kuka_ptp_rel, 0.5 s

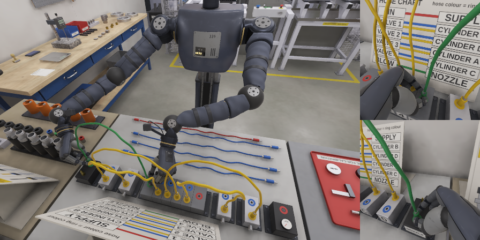R joints 46 39 -17 40 91 -66 -22, 659 -399 75, 0 66 -75, 100 4 4, 0, tips 14 35 124, 17 57 125, 7 45 63, -11 43 56, -22 42 51. L joints 66 0 -88 64 15 -62 132, 681 -108 76, 38 -50 -77, -81 -58 -2, 0, tips 15 -36 124, 17 -57 125, 6 -45 63, -10 -43 56, -22 -42 51. Torso joints 765. Base. Camera 940 95 674, -69 -20 -70, -24 97 -4

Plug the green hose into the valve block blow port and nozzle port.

R: PTP_REL {A1 -1.08, A2 2.18, A3 -0.61, A4 7.27, A5 -1.32, A6 -1.10, A7 7.16}
R: GRIP(6.2)
R: SET_thumb({thumb_x -3.4, thumb_y -26.6, thumb_z 10.1})
R: SET_index({index_x -4.4, index_y 27.3, index_z 11.5})
L: PTP_REL {A1 1.77, A2 0.91, A3 1.21, A4 3.12, A5 2.08, A6 -2.37, A7 -0.99}
L: GRIP(6.3)
L: SET_thumb({thumb_x -2.5, thumb_y 26.6, thumb_z 10.1})
L: SET_index({index_x -3.7, index_y -27.3, index_z 11.4})
